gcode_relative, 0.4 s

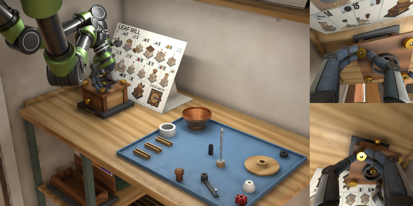R 498 64 124, -5 13 -99, -33 93 14, 18, tips 0 -20 144, 12 15 146, -12 15 146. L 607 176 124, 2 4 -100, -31 -95 -4, 18, tips 0 19 144, 12 -16 146, -12 -15 146. Base. Camera -572 -1283 880, 64 63 -44, 70 -72 -3

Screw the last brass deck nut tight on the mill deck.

T1 G91 G1 X0.4 Y1.0 Z0.6 A-0.1 B0.0 C50.7 S24.6
T1 M100 (thumb) 0.0 0.0 0.6
T1 M100 (index) 0.0 2.5 0.6
T1 M100 (middle) 0.0 2.0 0.6
T2 G91 G1 X0.5 Y-0.2 Z0.8 A0.2 B0.1 C50.7 S23.9
T2 M100 (thumb) 0.0 1.5 0.7
T2 M100 (index) 0.0 -0.3 0.6
T2 M100 (middle) 0.0 -0.7 0.6
